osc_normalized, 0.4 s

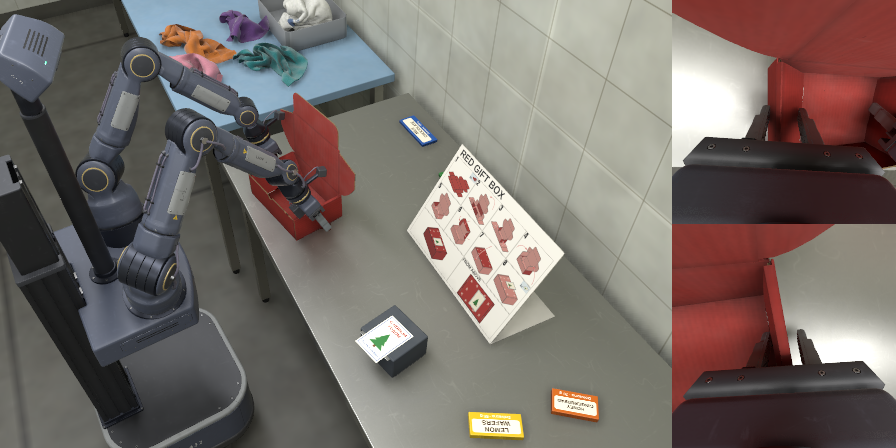R 556 -144 804, 40 -20 -90, 0 -98 22, 37. L 537 93 838, 27 -20 -94, 5 -97 22, 40. Base. Camera -4 -1283 2127, 32 61 -72, 87 -50 -3

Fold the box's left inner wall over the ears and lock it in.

[0.000, -0.005, -0.001, 0.000, 0.000, 0.000, 0.32, -0.014, 0.059, -0.122, 0.395, -0.111, 0.128, 0.32, 0.000, 0.000, -0.001]
